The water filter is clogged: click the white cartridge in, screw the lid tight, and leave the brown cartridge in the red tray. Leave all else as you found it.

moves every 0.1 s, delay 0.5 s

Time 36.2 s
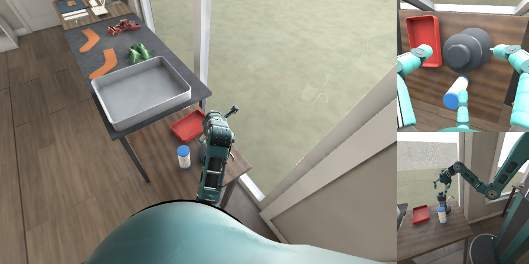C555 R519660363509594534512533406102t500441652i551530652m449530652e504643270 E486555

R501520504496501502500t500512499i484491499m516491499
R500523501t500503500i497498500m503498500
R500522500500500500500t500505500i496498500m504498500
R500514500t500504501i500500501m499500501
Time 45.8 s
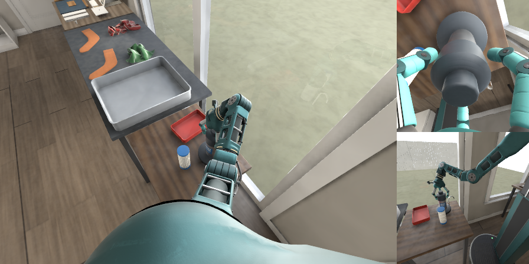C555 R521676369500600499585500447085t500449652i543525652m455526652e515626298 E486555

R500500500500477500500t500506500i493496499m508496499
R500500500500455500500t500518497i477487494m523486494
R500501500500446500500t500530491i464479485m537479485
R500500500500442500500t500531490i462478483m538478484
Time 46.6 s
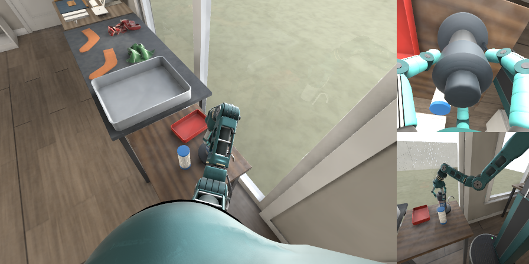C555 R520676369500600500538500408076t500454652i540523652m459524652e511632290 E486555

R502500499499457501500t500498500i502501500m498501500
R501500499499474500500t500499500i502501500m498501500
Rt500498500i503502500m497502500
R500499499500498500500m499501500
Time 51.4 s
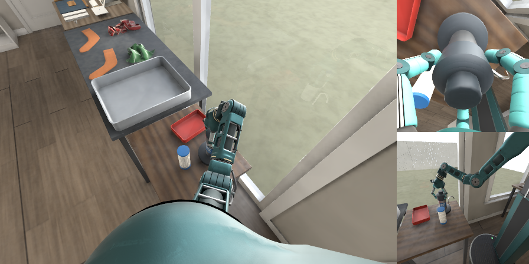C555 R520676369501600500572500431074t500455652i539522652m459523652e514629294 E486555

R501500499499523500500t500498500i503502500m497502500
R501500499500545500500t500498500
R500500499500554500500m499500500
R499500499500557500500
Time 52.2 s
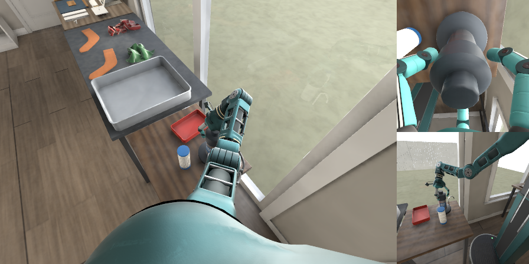C555 R521676369500600500599500485085t500449652i543525652m455526652e518620303 E486555

R499500500501540500500t500505500
R500500500501509499500t500505500i496498500m504498500
R500500500500477499500t500506499i492496499m508495499
R500500500499455500500t500518496i477486494m523487494
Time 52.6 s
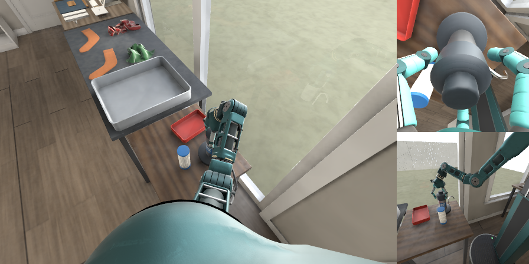C555 R521676369500600499556500417086t500449652i544525652m455526652e512630292 E486555

R501500500499446500500t500530491i463479485m537479486
R501500500500442501500t500531490i462478483m538478484
R501500500500441501500t500523494i472484490m528484491
R501500500500441501500t500508499i490494498m510495498
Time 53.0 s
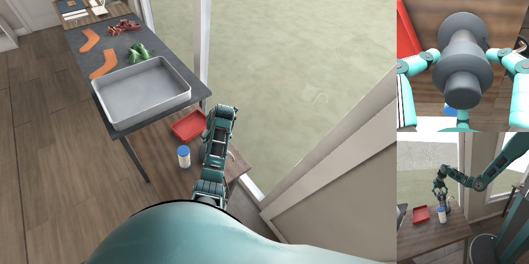C555 R520676369500600501509501400079t500453652i541524652m458524652e508634289 E486555

R502500500500443500500t500499500i501500500m499500500
R502500500500448501500t500498500i501501500m499501500
R501500500499457501500t500499500i502501500m498501500
R500500499499474500500t500499500i502501500m498501500
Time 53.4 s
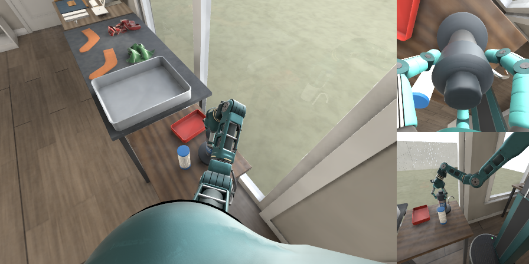C555 R520676369501600500572499430074t500455652i539522652m460523652e514629294 E486555

R500500499499490500500t500498500i503502500m497502500
Rm498501500
hold
R499499499500503500500i502501500
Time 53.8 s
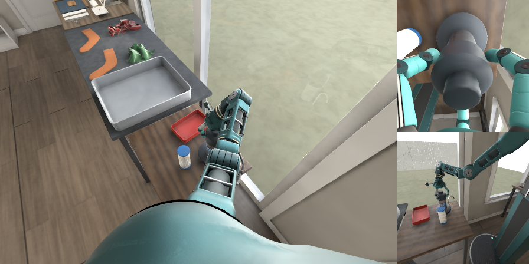C555 R521676369500600501600500503079t500451652i540523652m458524652e518617306 E486555

R499500500500517500500
R500501500500533500500
R501501500500546500500
R500500499500554500500
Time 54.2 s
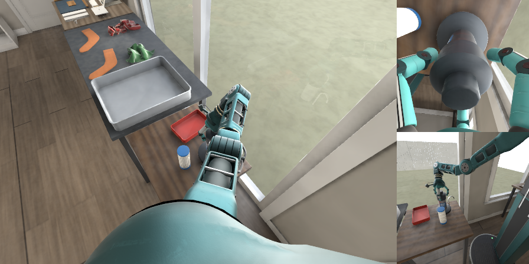C555 R520676369500600500597500526084t500449652i543525652m456526652e519611311 E486555

R500500499500557500500
R499500499500558500500
R499500500500558500500
R499500500500557500500t500503500i497499500m503499500
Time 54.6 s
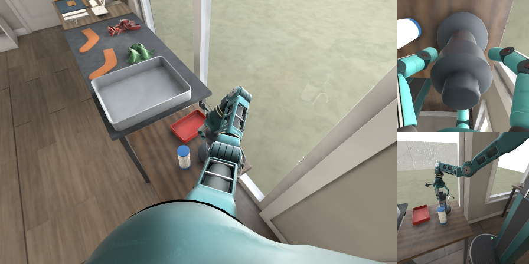C555 R520676369500600500600500503086t500449652i544526652m456526652e518616306 E486555

R499500500500551499500t500505500i496497500m504497500
R499500500500540499500t500505500
R499500500500509500500t500505500i496498500m500500501
R500500500500477500500t500505499i493496499m507496499
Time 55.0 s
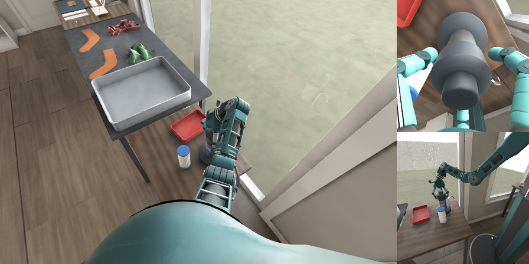C555 R521676369500600500572500431086t500449652i544526652m456526652e514628295 E486555

R501501500500455500500t500518496i477487494m523487494
R500501500500446500500t500530492i464479486m537479486
R501500500500442500500t500532490i462478483m539478484
R501500500500441501500t500523494i472484490m528484491
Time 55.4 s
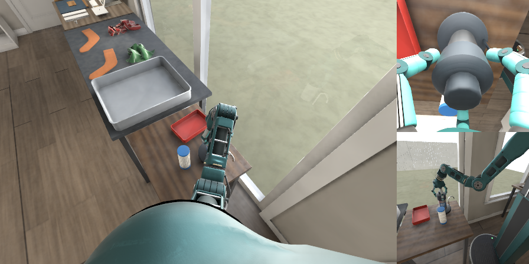C555 R520676369500600500508500400080t500453652i541524652m457525652e508633289 E486555

R501500500500441501500t500508499i490494499m510494499
R502500500500443501500t500499500i501500500m499500500
R502500500500448500500t500498500i501501500m499501500
R501500500499459500500t500499500i502501500m498501500
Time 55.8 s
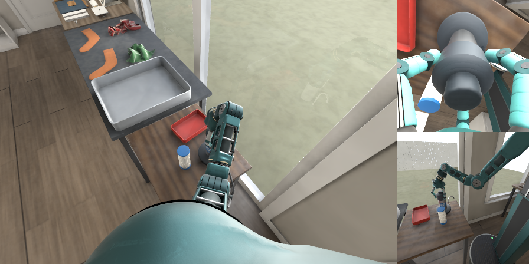C555 R520676369500600500556499417075t500454652i539523652m460523652e512631292 E486555

R501500499499490500500t500499500i502501500m498501500
R501500499499523500500t500498500i503502500m497502500
R500500499500545500500m498501500
R499499499500554500500
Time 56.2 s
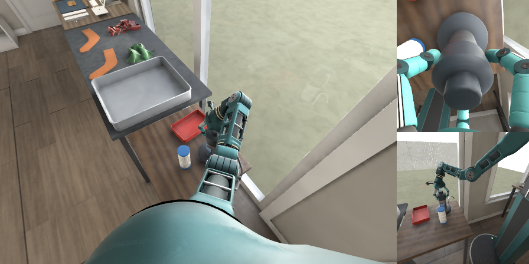C555 R520676369500600501599500485077t500453652i540523652m459524652e518620304 E486555

R499500499500557500500
R499501499500558500500i501501500
R499501500500558500500
R499500500501556500500t500503500i498499500m503499500
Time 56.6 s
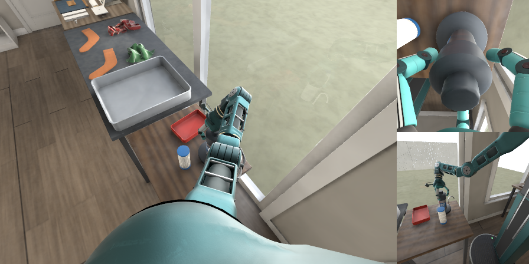C555 R521676369501600500600499503083t500449652i542524652m456525652e518616306 E486555

R499500500501551500500t500505500i496497500m504497500
R499500499500540500500t500505500
R499500500500509500500t500505500i496498500m499500500
R500500500500477499500t500506499i493496499m507496499
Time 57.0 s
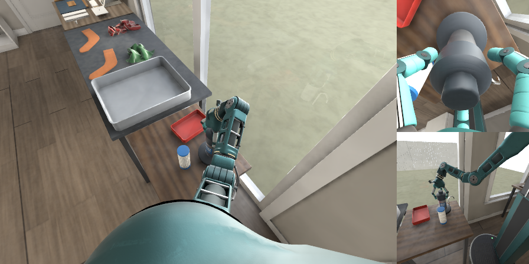C555 R521676369500600499572499430085t500449652i543525652m456526652e514628295 E486555

R500500500500455500500t500518496i477487494m523486494
R500500500500446500500t500530491i464479485m537478486
R501500500500442500500t500532490i462478483m538478484
R501500500500441500500t500523494i472484490m528484491
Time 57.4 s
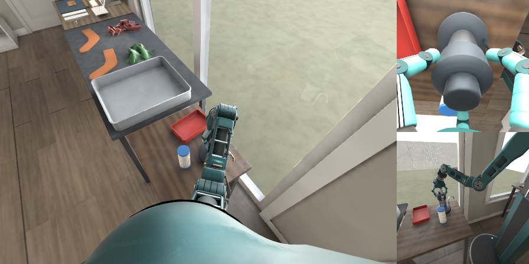C555 R520676369499600500508500400079t500452652i541524652m458524652e508634289 E486555

R501500500500442501500t500508499i490494499m510494499
R501500500499443501500t500499500i501500500m499500500
R502500500499448501500t500498500i501501500m499501500
R501500500499459500500t500498500i502501500m498501500
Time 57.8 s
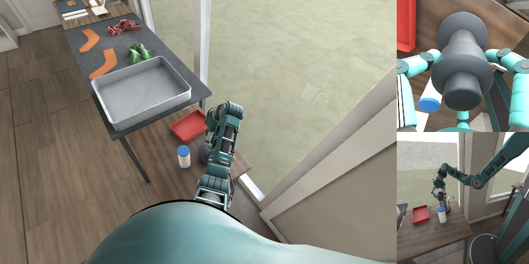C555 R520676369500600500556500417075t500454652i539522652m460523652e512631292 E486555

R501500499500491500500t500499500i502501500m498501500
R500500499500523500500t500499500i503502500m497502500
R500500498499545500500t500499500m498501500
R500499499499554500500t500499500
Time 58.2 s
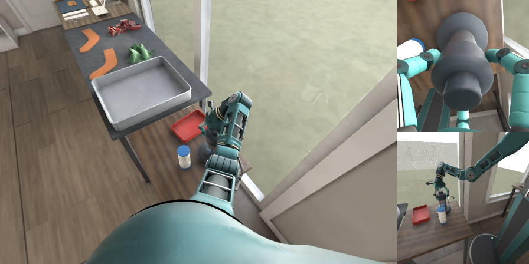C555 R520676369500600500599500485077t500453652i540523652m459524652e518620304 E486555

R499500499500557500500
R499501500501558500500
R499501500500558500500i501501500
R499500500500557500500t500503500i498499500m503499500
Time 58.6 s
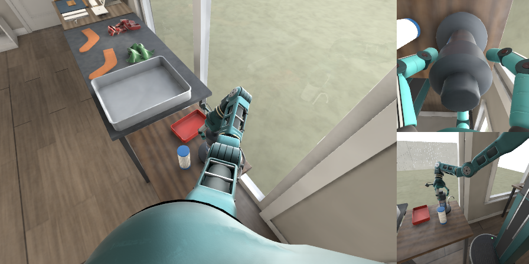C555 R521676369500600500600500503083t500449652i542524652m457525652e518617306 E486555

R499500500500551500500t500505500i496498500m504497500
R499500500501540499500t500505500
R499500500501509499500t500505500i496498500m500500501
R500500500500477500500t500506499i493496499m507496499
